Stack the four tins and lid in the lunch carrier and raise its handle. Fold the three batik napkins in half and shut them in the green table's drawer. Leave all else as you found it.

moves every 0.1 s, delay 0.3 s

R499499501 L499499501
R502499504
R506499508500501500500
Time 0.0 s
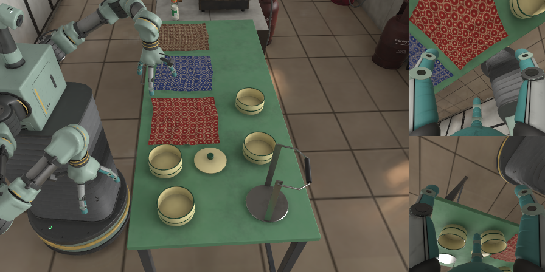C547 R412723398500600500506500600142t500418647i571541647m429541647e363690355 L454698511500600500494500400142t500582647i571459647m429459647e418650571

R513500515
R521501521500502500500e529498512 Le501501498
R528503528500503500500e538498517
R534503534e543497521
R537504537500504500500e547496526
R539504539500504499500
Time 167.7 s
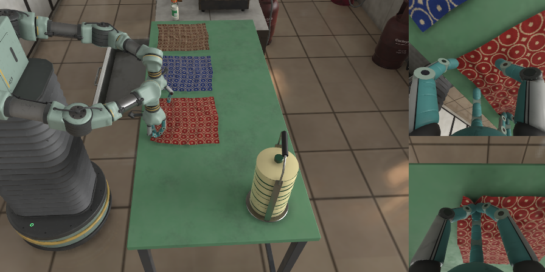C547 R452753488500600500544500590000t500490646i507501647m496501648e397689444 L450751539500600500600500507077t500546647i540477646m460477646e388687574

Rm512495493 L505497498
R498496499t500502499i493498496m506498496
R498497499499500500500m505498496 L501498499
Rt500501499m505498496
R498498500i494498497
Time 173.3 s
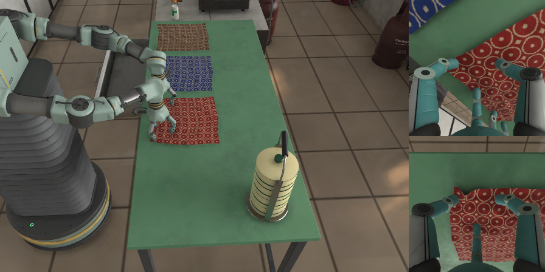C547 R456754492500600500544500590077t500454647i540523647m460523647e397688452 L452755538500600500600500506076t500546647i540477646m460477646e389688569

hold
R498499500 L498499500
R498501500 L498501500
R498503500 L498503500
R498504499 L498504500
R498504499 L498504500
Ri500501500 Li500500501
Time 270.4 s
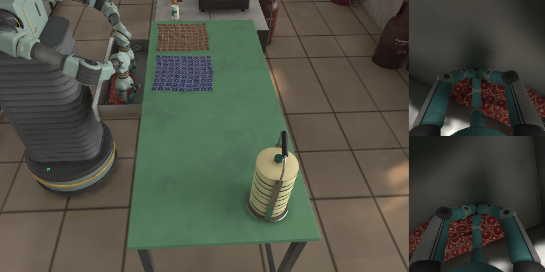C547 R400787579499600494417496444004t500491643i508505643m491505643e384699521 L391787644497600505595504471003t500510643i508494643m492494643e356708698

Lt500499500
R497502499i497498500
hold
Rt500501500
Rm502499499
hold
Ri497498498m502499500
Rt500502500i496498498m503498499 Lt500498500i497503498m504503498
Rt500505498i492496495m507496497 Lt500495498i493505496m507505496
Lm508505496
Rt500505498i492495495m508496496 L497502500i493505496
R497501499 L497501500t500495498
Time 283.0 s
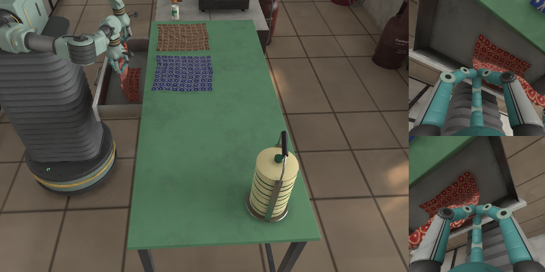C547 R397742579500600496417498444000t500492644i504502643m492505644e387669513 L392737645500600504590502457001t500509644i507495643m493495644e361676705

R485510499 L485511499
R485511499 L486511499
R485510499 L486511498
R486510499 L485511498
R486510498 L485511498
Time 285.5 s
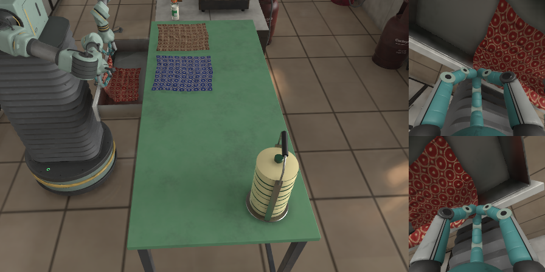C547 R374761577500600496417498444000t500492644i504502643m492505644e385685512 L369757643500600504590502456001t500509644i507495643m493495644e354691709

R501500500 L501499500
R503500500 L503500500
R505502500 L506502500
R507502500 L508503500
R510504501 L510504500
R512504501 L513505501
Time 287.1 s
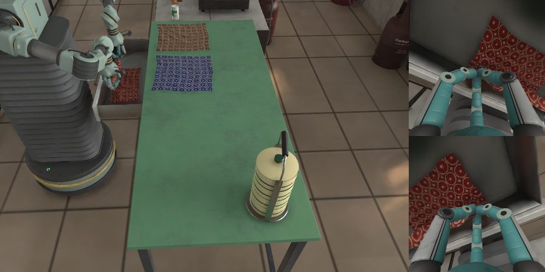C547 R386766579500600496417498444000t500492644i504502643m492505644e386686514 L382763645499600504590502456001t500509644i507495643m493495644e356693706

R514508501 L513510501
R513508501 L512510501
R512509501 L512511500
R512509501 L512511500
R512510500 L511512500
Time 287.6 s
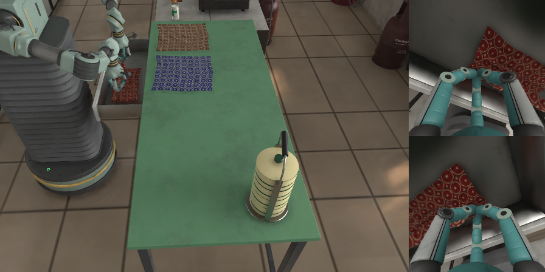C547 R393770579500600496417498444000t500492644i504502643m492505644e386688515 L388768645499600504590502457001t500509644i507495643m493495644e357695704

R512510500 L511512500
R511510500 L511512500
R511510500 L511512500
R511510500 L510512500
R511511500 L510512500
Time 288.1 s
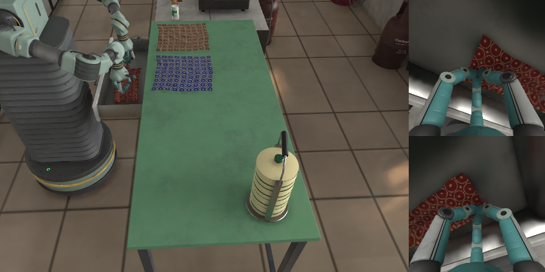C547 R397774580500600496417498444000t500492644i504502643m492505644e385690517 L393773646499600504590502456001t500509644i507495643m493495644e358697702

R509512500 L509513501
R507513501 L508513501
R505512500 L505513500
R503511500 L503511500
R501508499 L501509500
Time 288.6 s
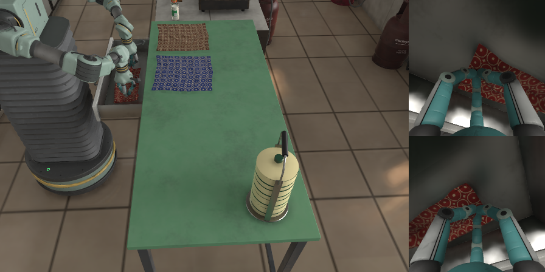C547 R402779580500600496417498444000t500492644i504502643m492505644e385693519 L397778646499600504590502457001t500509644i507495643m493495644e359700699

R500506499 L500506500
hold
L499501499
R499499500
hold
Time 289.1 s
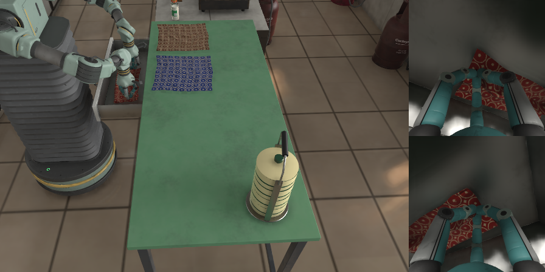C547 R403783580500600496417498444000t500492644i504502643m492505644e385696520 L398782646500600504590502456001t500509644i507495643m493495644e359703698

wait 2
R500499500500500499500 L500499500500500499500
R501499500500500497500 L501499500500501497500
R503499500500500494500 L503499500500501494500
R504499500500499492500 L504499501500501492500
R505499500500499490500 L505499501501500490500
R506499500500499489500 L505499501501500489500
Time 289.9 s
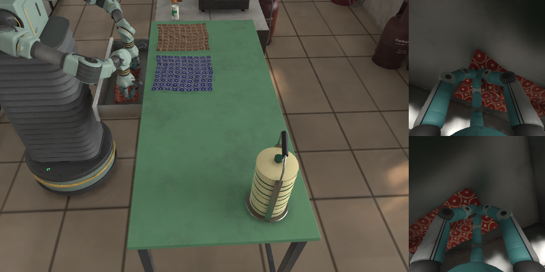C547 R403783580503600496417500444000t500492644i504502643m492505644e385696520 L399783646502600504590500456001t500509644i507495643m493495644e358703698

R506499501501500489500 L505499501501500489500
R506499501501500490500 L505498500500501490500
R504499500501500492500 L504498500500501491500
R503499500500500493500 L503498500500501493500
L501499500
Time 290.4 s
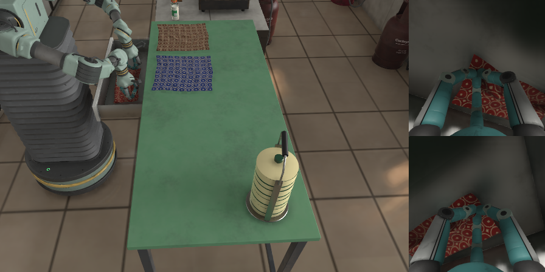C547 R406783581516599496418511444000t500492644i504502643m492505644e384696519 L401783647515599505589489456001t500509644i507495643m493495644e356704700

hold
hold
hold
hold
Li492505496
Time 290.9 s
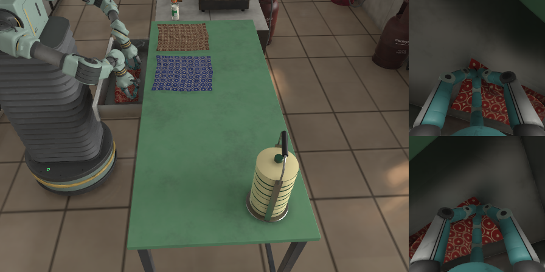C547 R407783581523597497419517444000t500492644i504502643m492505644e384696519 L402783647522597505587483455001t500509644i507495643m493495644e355705701

Rt500499499i501501499m501499498 Lt500501499i499501499m502501498
Rt500486502i514508503m489506502 Lt500514501i512494502m489494501
Rt500477503i523513504m481511503 Lt500522502i521489503m480489502
Rt500479503i522513504m481511503 Lt500521502i521488503m480488503
Li513492502
hold
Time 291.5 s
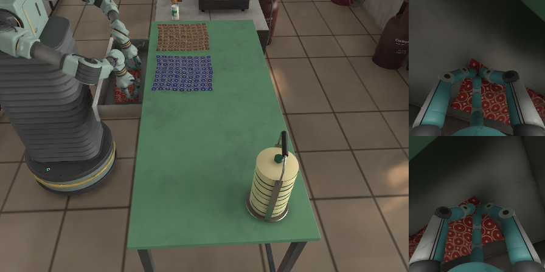C547 R407783581523597497419517444022t500479646i515508645m484509645e384696519 L402783647522597505587483455021t500521645i515491645m485491645e355705701

Ri502501500 Li502499500
Lm499500500
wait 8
R499496499 L499496500
R498492499 L497492500
R496487499 L496486499
R494482499 L494482499
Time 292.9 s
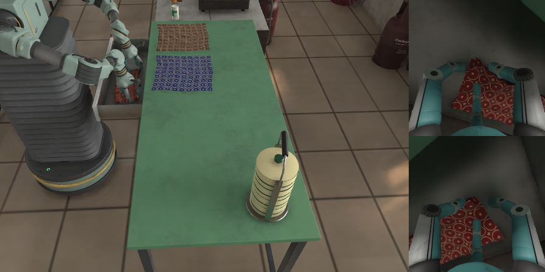C547 R407783581523597497419517444050t500467647i529516647m472517647e384696519 L402783647522597505587483455050t500533646i528484647m472484647e355705701

R493476499 L493477499
R492472499 L492473499
R492469500 L493469499
R493468499 L493468499
R495467499 L495467499
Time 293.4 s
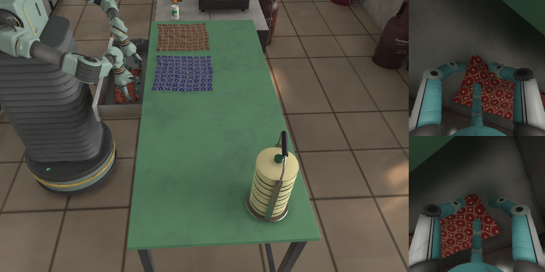C547 R405776581523597497419517444050t500467647i529516647m472517647e385692518 L401776647522597505587482455050t500533646i528484647m472484647e355701703

R497467499 L496467499
R498467499 L498466499
R498468500 L498467500
R499470500 L499470500
R498474500 L499474500
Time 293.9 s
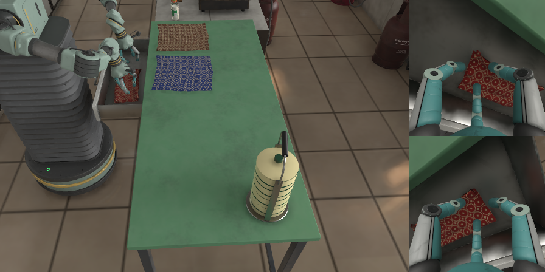C547 R404765580523597497419517444050t500467647i529516647m472517647e387683516 L399765646522597505587482455050t500533646i529484647m472484647e356694706

R499480499 L499480499
R499485499 L499485499
hold
hold
hold
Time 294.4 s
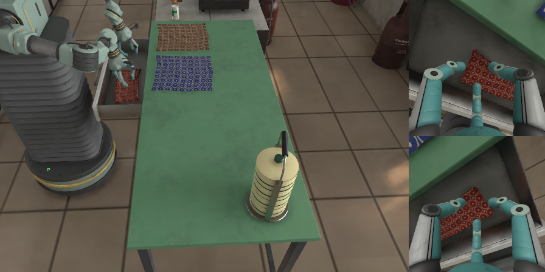C547 R404754580523597497419517444050t500467647i529516647m472517647e387677515 L399754646522597505587483455050t500533646i529484647m472484647e357688707

L499498500
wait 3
R502497497t500496500i503502500m497502500 L502498498t500505500i504497500m496497500
R505496495t500490500i508505500m491505500 L505496497t500509500i508495500m491495500
R510494490 L511494495
R513493487 L516492493m495497500
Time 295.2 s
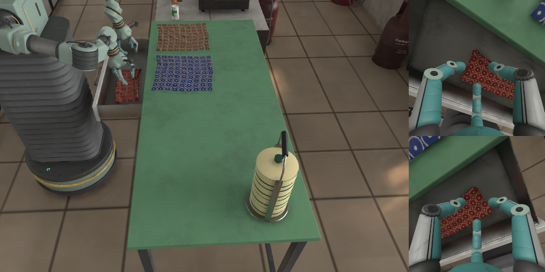C547 R404753580523597497419517444054t500465647i530517647m470517647e387676515 L399753646522597505587483455054t500536646i530482647m470482647e357687707

R517491483m498501500 L521491491
R520490480 L525489490
R522489478 L526488489
R523489478 L527488490
R524489479 L528489490
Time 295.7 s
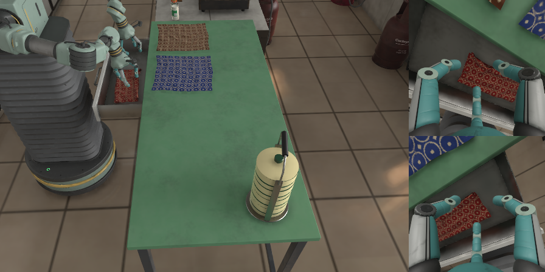C547 R411750575523597497419517444069t500457647i536521647m463521647e386674510 L407750644522597505588483455068t500542646i536479647m464479647e361686703

R524489480 L528490492
R526491482500500501500 L529492493500500501500
R527493485500500502500 L530494494500500503500
R530496489500501505500 L531497496501500506500
R532498492499502508500 L531499498501500508500
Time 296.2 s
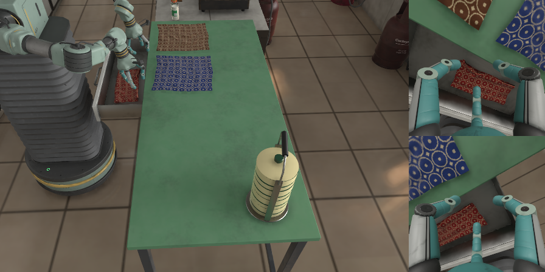C547 R420747567522597497419517444069t500457647i536521647m463521647e384671505 L417747640521598505588483455068t500542646i536479647m464479647e367683696

R533500496499503510500 L531501500501500510500
R533502499499503511500 L531503501501500510500
R532504502499503510500 L531503502501501510500
R531505502499503510500 L530505502500501509500
R528507502499503507500 L526506502500501507500
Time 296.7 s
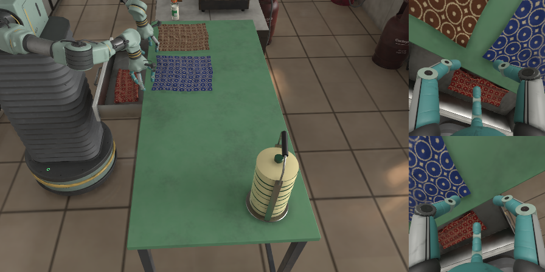C547 R434747564510599495416506446069t500457647i536521647m463521647e387670510 L431747640509599506589495455068t500542646i536479647m464479647e374681685

R524508502500502505500 L522508502500500505500
R518508502500501502500 L516507501
R512506501 L511506501
R506503500 L506503500
hold
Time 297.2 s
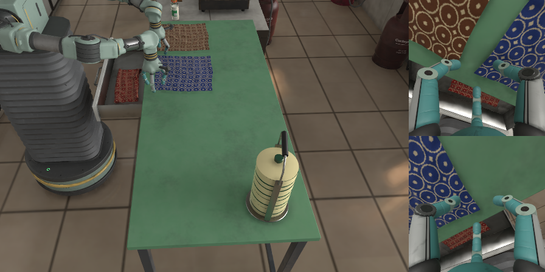C547 R444750565501600494414498449069t500457647i536521647m463521647e390673525 L441750640500600506589503454068t500542646i536479647m464479647e379680671

hold
L498499500
hold
hold
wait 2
L497498501
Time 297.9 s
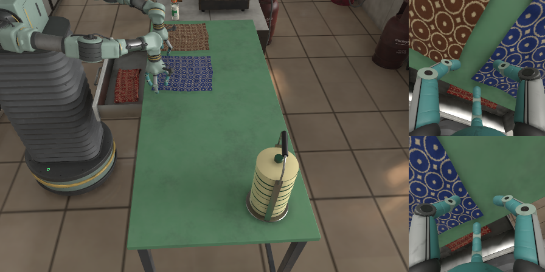C547 R446751565501600494414498449069t500457647i536521647m463521647e390675527 L443751640500600506589503454068t500542646i536479647m464479647e379681668

hold
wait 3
R498501500 L499500499500501500500
R498503499 L500503498500502499500
R497505499500499500500 L500505497500503499500
R497505499 L500505497500504499500
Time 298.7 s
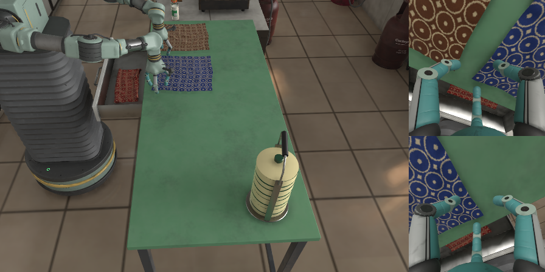C547 R446751565501600494414498449069t500457647i536521647m463521647e390675527 L443751641500600506589503454068t500542646i536479647m464479647e379681668

R497505498 L500504498
R497504498 L500504498500503500500
R497503499 L500503499500502500500
L499501499
hold
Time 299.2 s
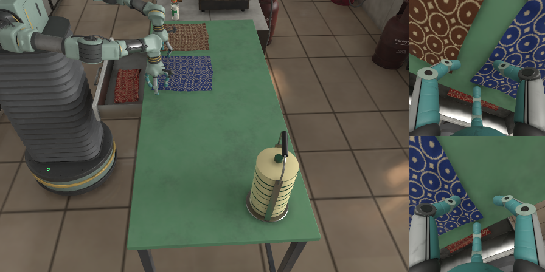C547 R445754565501600494415498448069t500457647i536521647m463521647e390676527 L443754640501600506587502450068t500542646i536479647m464479647e379682667

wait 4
R499499499 L498499500
R499501499 L498501500
R499502499 L498503500
R498503500 L498504500
R498503500 L498504500
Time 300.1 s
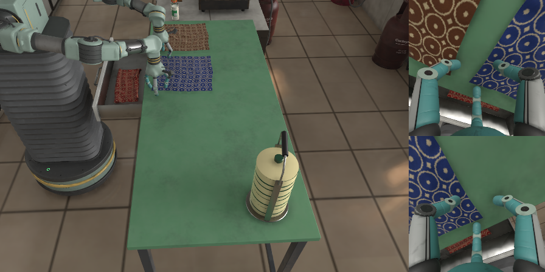C547 R445754564501600494415498448069t500457647i536521647m463521647e390677526 L444754640501600506586502449068t500542646i536479647m464479647e380683666

hold
hold
L499503501m498500501
R499503500m499500501
L499504501
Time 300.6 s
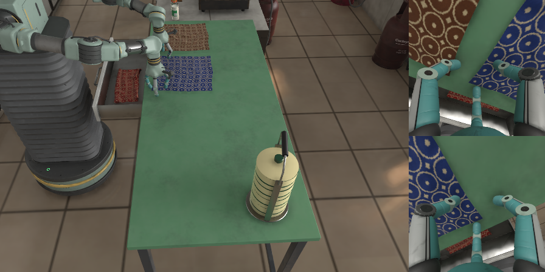C547 R445755564501600495415498448069t500457647i536521647m464521646e390677527 L443755639501600506586502449068t500542646i536479647m465479646e380683665

Rm499500501 Lm497500501
Rt500500499
Lm497500502
hold
Rm498500501
hold
Rt500503501i496498500m503498501 Lt500496500i496502500m502502501
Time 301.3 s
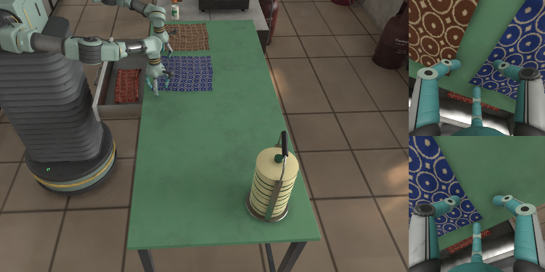C547 R445755564500600495415498448069t500457646i536521647m464521646e390677527 L443755639500600506586502449068t500542646i536479647m464479646e380683665

R498503500t500511501i489494500m510494501 L499503500t500489501i490506500m509506501
R498503501t500511501i489494500 L499503499t500489500i490506500m510506500
R499503501t500513500i489493500m510493500 Lt500488500i490506500m510507500
R500504501t500514499i490494499m511492499 L500504500t500488500i490506500m511507500
Rt500506499i495497499m512492499 L501504500t500495500i495503500m511508500
R501503501t500506500i496497500 L501504499t500495500i495503500m511508500
Rt500501500i499499500m504495499 L501504499i497502499m503504499
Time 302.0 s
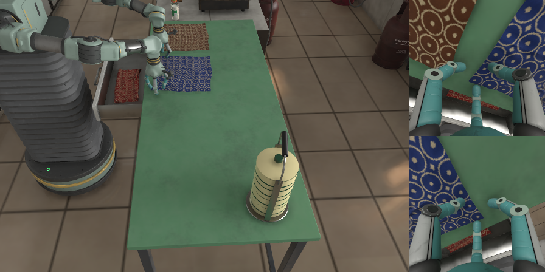C547 R444755565500600495415497448045t500473647i523513647m469520647e390677528 L443755639500600505586503449044t500526647i524486647m470481647e380683664

R501503500t500505499i494497498m505495498 L501504499t500494498i493504497m507507497
R501503501t500508497i490495496m508493496 L501503499t500492497i491505496m510509495
Lt500494498m509509497
R499502501 L499501498
R497501501499500500500i497498499 L498501498t500498500
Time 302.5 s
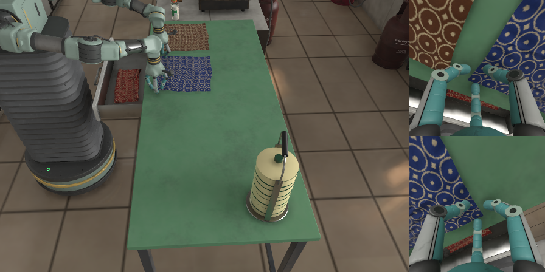C547 R445755566500600495415498448032t500478646i518510646m475516646e390678528 L443755638500600506586503449030t500520646i517490645m475483646e380684663

R496501501t500503500m502499500 L497501498t500498500i498501500m502501500
R496502501 L497502498
R497502501t500503500 Li500500501m500500501
R497502502i500500501 Lt500501501i501499501m498499501
Rt500501500i501500501m499501501 L497503499t500502502i502499502
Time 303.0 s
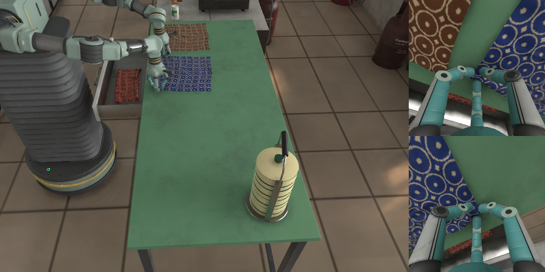C547 R446756567501600494415498448015t500484644i510506643m483510644e390678529 L444756637501600506586502449014t500514644i510494643m483490644e380684663

R496503501t500499501i502501502m497501502 Li503499502m496498502
Ri503501502m497502502
Ri503502502m496502502 Lt500503502i502499501
hold
R497504501t500498502 Lm496498502
